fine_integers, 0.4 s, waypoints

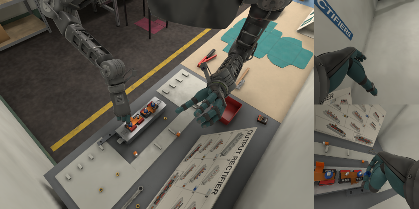R 372 -153 102, 1 -1 -100, 84 55 1, 7, tips 18 31 106, 18 61 108, 7 45 63, -10 43 56. L 460 93 395, 77 -62 -15, -50 -44 -75, 96, tips 15 12 123, 21 -106 124, 4 -106 125, -13 -107 122. Base. Camera 745 87 805, -56 -16 -81, -30 95 3
37217,-15324,10179,14870,27510,-4,705,1767,3111,10637,1794,6146,10835,670,4486,6326,-1005,4325,5649,46004,9268,39469,-16598,15890,-19632,9600,1502,1199,12308,2111,-10569,12422,399,-10623,12529,-1255,-10689,12155,0,0,0

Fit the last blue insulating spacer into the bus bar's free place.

33272,-11787,9856,12416,28755,27,468,1768,3161,10537,1894,5746,10635,668,4426,6537,-1005,4226,5789,45994,9264,39462,-16602,15890,-19628,9600,1500,1196,12309,2112,-10564,12424,399,-10618,12530,-1257,-10691,12154,-5,-5,-1
